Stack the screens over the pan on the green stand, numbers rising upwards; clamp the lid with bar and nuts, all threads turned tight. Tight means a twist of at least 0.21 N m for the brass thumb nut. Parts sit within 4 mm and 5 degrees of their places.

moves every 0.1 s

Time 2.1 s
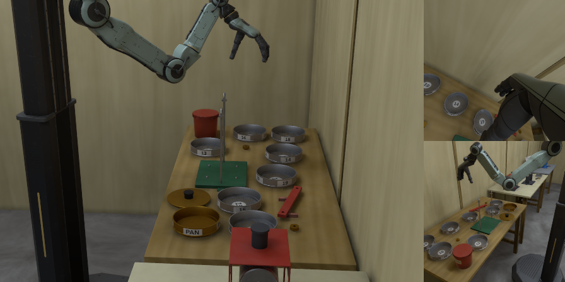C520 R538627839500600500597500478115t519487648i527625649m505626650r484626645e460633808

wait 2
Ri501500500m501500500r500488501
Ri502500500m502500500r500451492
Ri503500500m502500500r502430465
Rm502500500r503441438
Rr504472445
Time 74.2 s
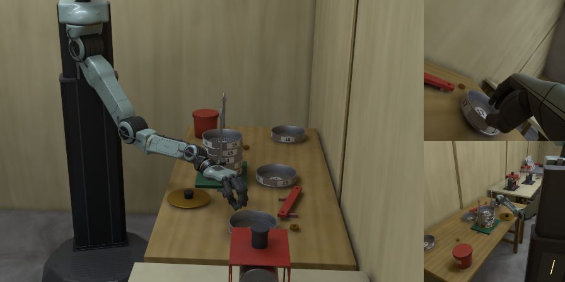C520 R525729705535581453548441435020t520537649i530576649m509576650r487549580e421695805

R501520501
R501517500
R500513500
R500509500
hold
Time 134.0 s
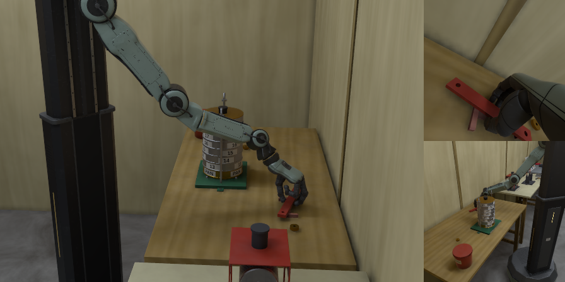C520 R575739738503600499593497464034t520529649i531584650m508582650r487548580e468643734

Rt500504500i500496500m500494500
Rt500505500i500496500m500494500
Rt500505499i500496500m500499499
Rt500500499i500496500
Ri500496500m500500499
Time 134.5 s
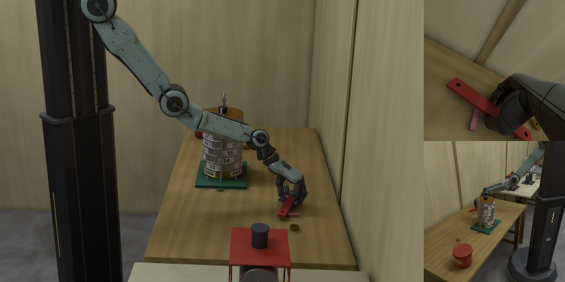C520 R575739738503600499593497464028t520531649i531579650m508579650r487548580e468643734

Rt500505499i500499500m500496499
Rt501515497i499497499m500493498r500500497
Rt502523495i499493498m500490497r500500496
Rt502523494i499491497m500489496
R500498500i499490497m499488496r500500496
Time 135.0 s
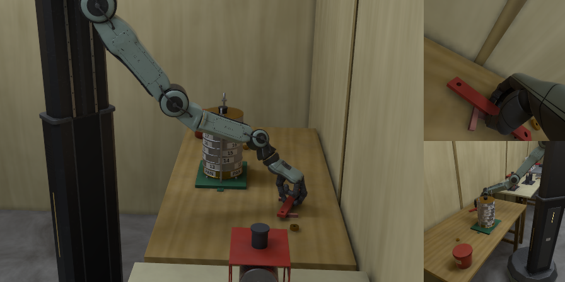C520 R575739738503600499593497464024t520534649i531578650m509578650r487548576e468643734

R500491500t501521494
R500481501r500500497
R497472504r500501497
R494467506
R491464511500499500500r500501497
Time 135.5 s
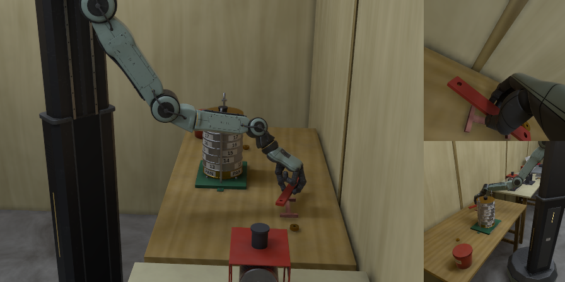C520 R573726740503600499593496464024t520534649i531578650m508577650r487549571e460648733

R487463518500498500500
R482463523499498501500r500501497
R478464528500497501500
R477464530500497500500
R476463529500497500500r500502499
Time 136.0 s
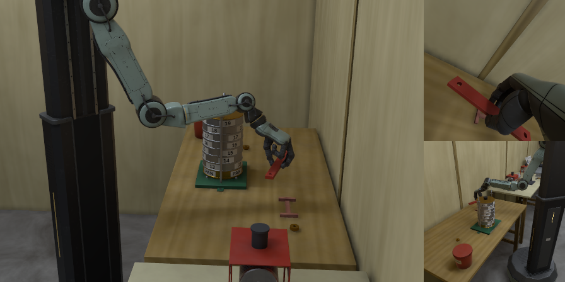C520 R562706754504600499595496469024t520534649i531578650m508577650r487550568e448653736

R476463528500497501500
R477463528500497501500
R477463528500497501500
R477463529500496501500
R476463529500496501500
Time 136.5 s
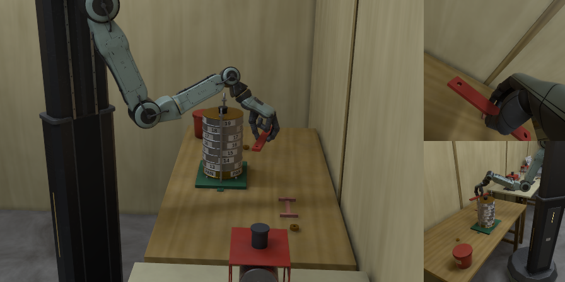C520 R549686769504600499597496475024t520534649i531578650m508577650r487552567e441655739

R475464529500497501500
R474465530500496501500
R473466531500496501500
R471469531500496501500
R470470531500495501500
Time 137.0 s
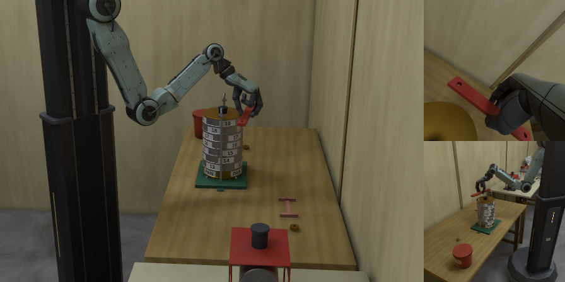C520 R533667786504600499598496482024t520534649i531578650m508577650r487552567e439655745

R469471531500495501500
R467473532500495500500
R467476531500495500500
R469482529500495501500
R474489524500496501500
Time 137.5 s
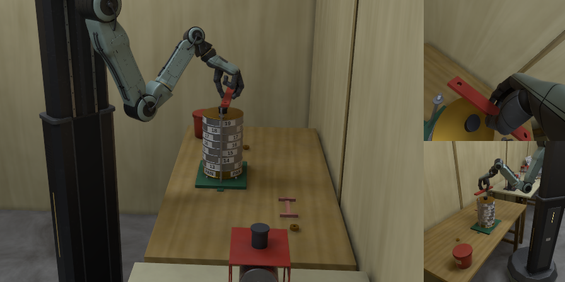C520 R516655802504600499600496492024t520534649i531578650m508577650r487552567e437654752

R483500516500497501500
R492506509
R497505503
hold
hold
hold
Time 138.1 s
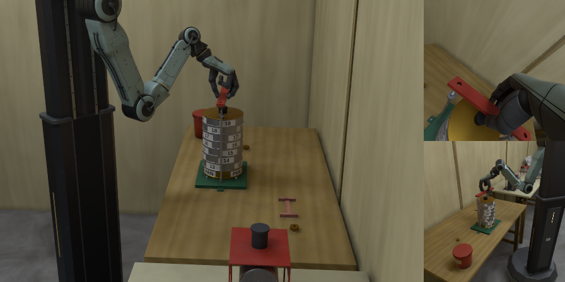C520 R512657805503600499600497494024t520534649i531578650m508577650r487552567e435654753

Rt500521494m500488495
hold
hold
R499503501500498500500
R499506502499497500500
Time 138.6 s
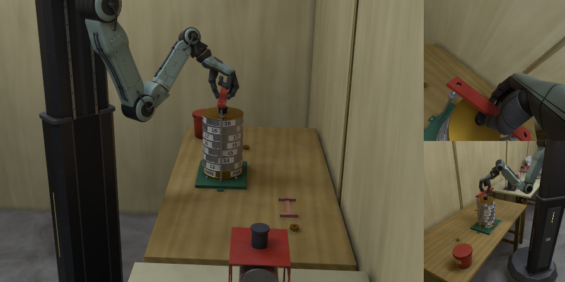C520 R512658805503600499600497495024t520534649i531578650m508577650r487552567e434654753

R499506501499498500500
R500504500
R501503500
R501502500
R500501500
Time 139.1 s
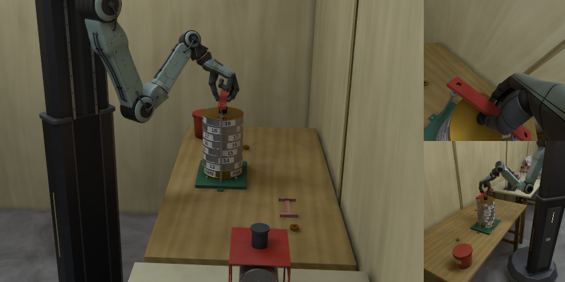C520 R512660806503600498600497496024t520534649i531578650m508577650r487552567e434655752

R499501501
R498501500
hold
R499500499
R500501499
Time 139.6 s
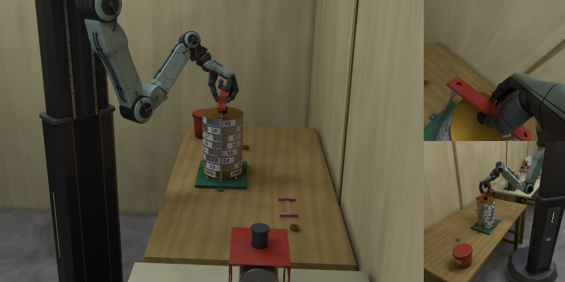C520 R512661806503600498600496497024t520534649i531578650m508577650r487552567e433655751

R500502499
R500503500
hold
R500500500
hold
hold
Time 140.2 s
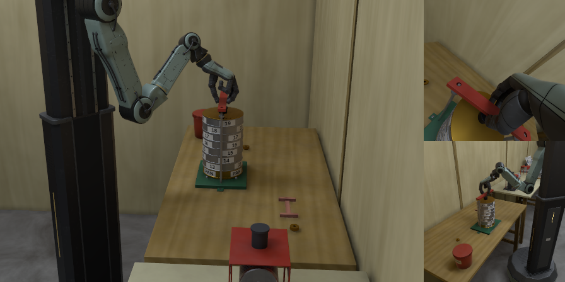C520 R512662806503600498600497497024t520534649i531578650m508577650r487552567e433655751

R499504500
R499509500
R500510500
R500507500
R500505500
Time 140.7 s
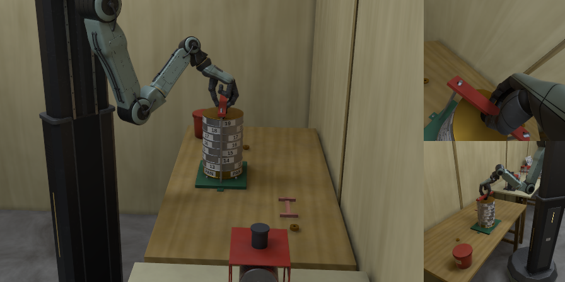C520 R512666806503600498600496496024t520534649i531578650m508577650r487552567e431656749

R500504500
R500503500
hold
hold
R500499500
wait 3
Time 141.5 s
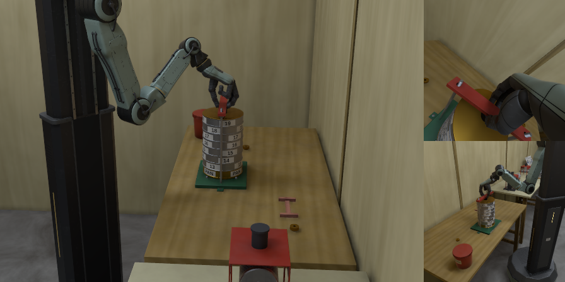C520 R512667806503600498600497496025t520533649i531577650m508577650r487552567e431656749

R500500500t501518495i499493498m499489495
Rt500508498i500497499m500495498
Rt500499500i500501500m501500500
Rm500501500
Ri500501500
Rt500499500i500501500m500501500
Rt500498500i500502500m500502500
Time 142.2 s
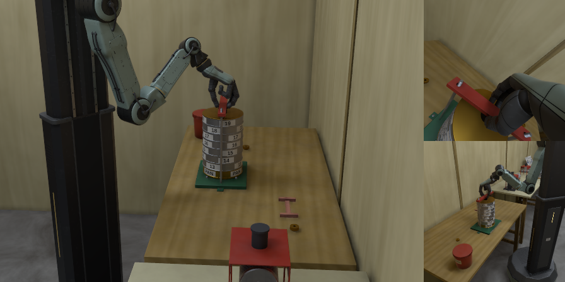C520 R512667806503600498600497496029t520531649i531580650m509579650r487552567e431656749

Rt500494500i500506500m500507500r500499502
Rt500490499i500509500m500509499r500497507
Ri500507500r500497508
Rt500497500m500504500r500498508
Rr500499506
